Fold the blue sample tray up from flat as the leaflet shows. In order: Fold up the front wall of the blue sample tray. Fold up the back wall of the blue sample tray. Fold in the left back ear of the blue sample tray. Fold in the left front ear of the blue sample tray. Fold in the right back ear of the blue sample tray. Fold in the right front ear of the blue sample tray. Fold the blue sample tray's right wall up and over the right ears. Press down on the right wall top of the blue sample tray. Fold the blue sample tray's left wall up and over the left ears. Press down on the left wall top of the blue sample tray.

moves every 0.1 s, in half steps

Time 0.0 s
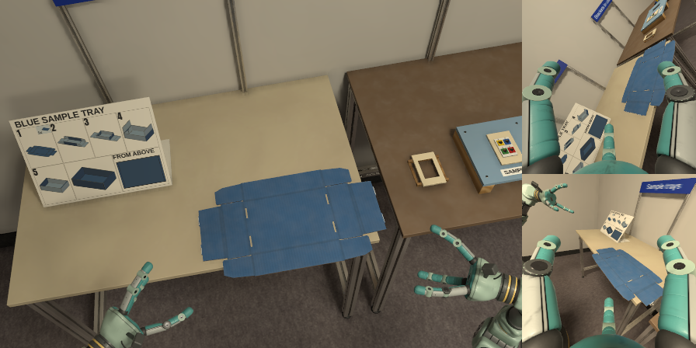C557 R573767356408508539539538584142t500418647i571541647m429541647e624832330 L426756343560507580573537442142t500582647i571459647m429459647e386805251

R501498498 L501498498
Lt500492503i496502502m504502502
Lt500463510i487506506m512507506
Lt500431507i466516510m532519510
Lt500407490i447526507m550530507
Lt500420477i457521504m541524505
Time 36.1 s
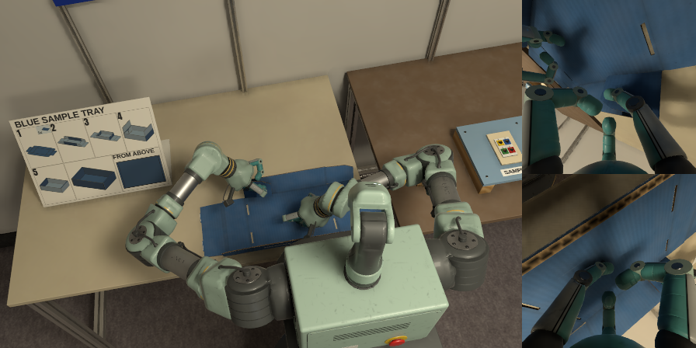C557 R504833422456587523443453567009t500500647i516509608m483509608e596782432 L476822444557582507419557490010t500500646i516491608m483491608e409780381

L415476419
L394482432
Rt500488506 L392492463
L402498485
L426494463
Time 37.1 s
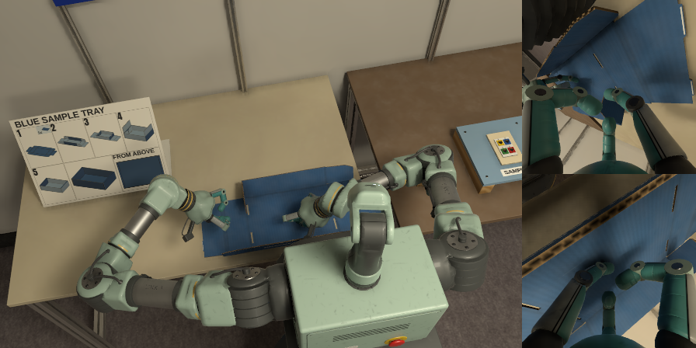C557 R504833422456587523443453567009t500500647i516509608m483509608e596782431 L451816414557582508419557490009t500500646i516491608m483491608e390766348

L494478360
L500488360
L509504364
L519524377
L532556422
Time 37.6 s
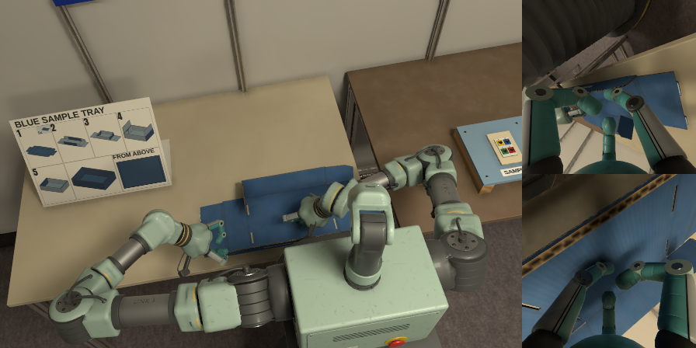C557 R504833422456587523443453567009t500500647i516509608m483509608e596782431 L452817389557582507419557490009t500500646i516491608m483491608e387749326

L536576477
L523558538
L503520584
L506484612
Rt500487505 L529466619
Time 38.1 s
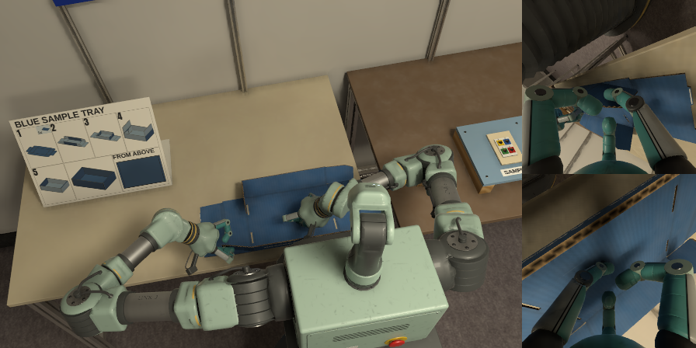C557 R504833422456587523443453567009t500501647i516509608m483509608e596782431 L454824398557582507419558490010t500500646i516491608m483491608e387758332

L567466606
L599474583t500499500
Rt500487506 L619486543e533560600
L626498507
L614510469
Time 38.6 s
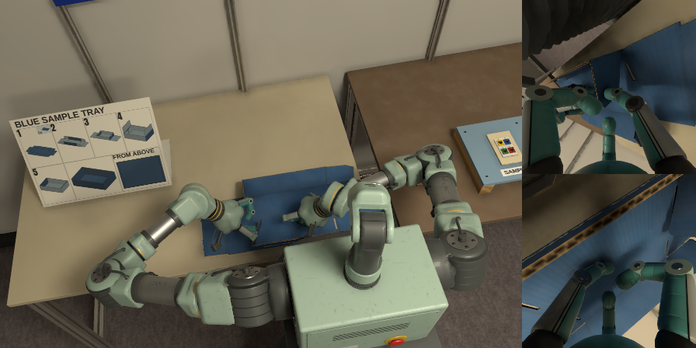C557 R504833422456587523443453567009t500500646i516509608m483509608e596782431 L473821410557582507419557490010t500500647i516491608m483491608e393772352

Rt500488506 L595516448
L563514451t500499500
L536508468
hold
hold
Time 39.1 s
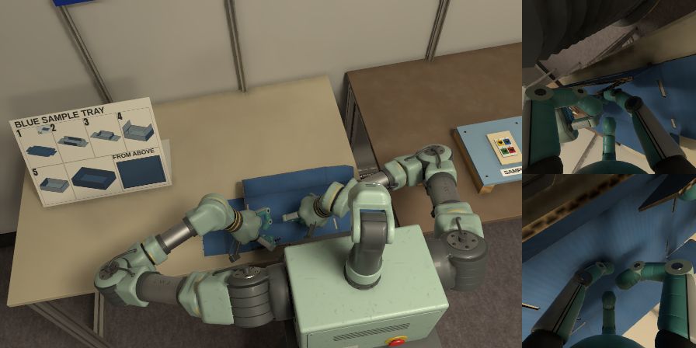C557 R504833422456587523443453567009t500500646i516509608m483509608e596782431 L483823403557582507419557490010t500499647i516491608m483491608e395777355

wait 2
Lt500500499
hold
Rt500488506 L485492513
L454482541
R501504503 L417476555
